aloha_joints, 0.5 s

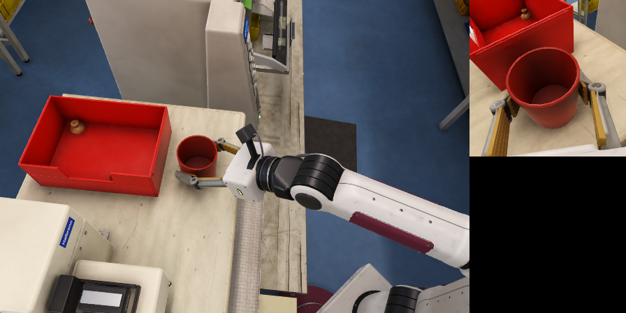R joints -22 -2 99 0 24 0, 574 229 573, 80 33 -50, 38 -92 0, 76. Camera 276 408 1194, 35 -35 -87, -64 -77 5
[-0.393, -0.043, 1.723, -0.001, 0.418, 0.002, 0.53]

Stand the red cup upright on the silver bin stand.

[-0.391, -0.046, 1.724, 0.002, 0.421, -0.001, 0.75]
